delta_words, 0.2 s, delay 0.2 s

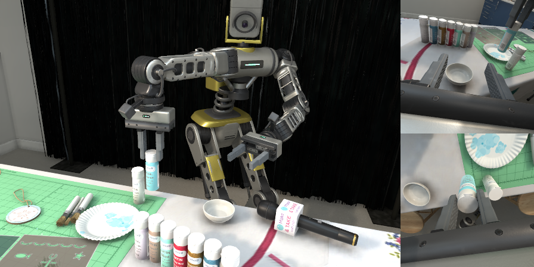R -113 308 693, 0 100 0, -97 0 23, 31. L 125 345 753, -67 17 -73, -74 0 68, 63. Camera 481, 1 34 94, 100 -3 0

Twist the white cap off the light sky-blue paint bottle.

R right 74 up 24 away 8 cw 23 close 8
